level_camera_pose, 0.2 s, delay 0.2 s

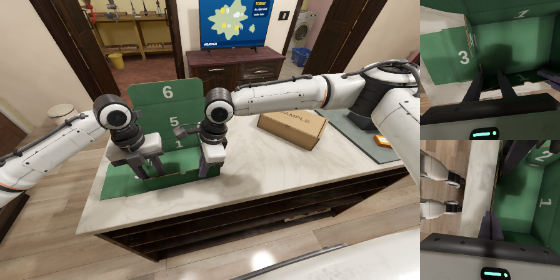R -26 438 275, -18 98 -3, -25 -2 97, 3. L -181 444 258, 9 100 -2, 96 -8 25, 42. Base. Head -14 46. Camera 1346, 0 72 70, 100 0 0
R493610319482598497475498597003 L455611315509600498596492525042 B500500500 E500500

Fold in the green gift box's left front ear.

R493610319482598497475498597000 L454598316509600498597491523042 E501500
